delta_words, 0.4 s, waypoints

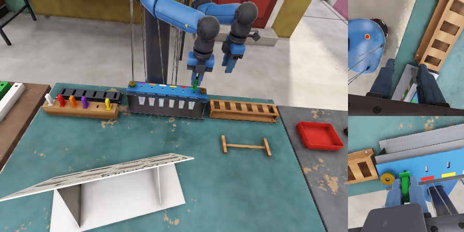R 132 519 597, 0 100 0, -100 0 6, 15. L 274 503 689, 0 100 0, 13 0 -99, 38. Base. Camera 692, 6 78 62, 100 -8 0

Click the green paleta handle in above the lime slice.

R down 32 tipaway 0 close 9 L right 0 tipaway 0 B500500500
